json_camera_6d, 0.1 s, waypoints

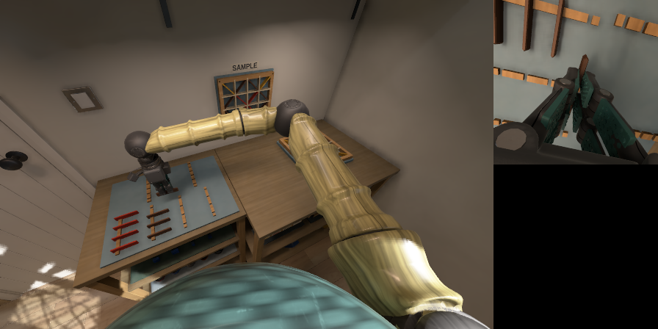R -336 103 682, -1 72 70, -36 -65 67, 5. Base. Camera 1455, 0 -71 -70
{"arm": {"position": [-0.336, 0.103, 0.682], "rotation": [-0.931, 0.249, -0.266, -0.364, -0.652, 0.665], "gripper": 0.005}, "base": [0.000, 0.000, 0.000]}

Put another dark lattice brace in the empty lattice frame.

{"arm": {"position": [-0.287, 0.084, 0.695], "rotation": [-0.952, 0.213, -0.218, -0.305, -0.664, 0.683], "gripper": 0.000}, "base": [0.000, 0.000, 0.000]}
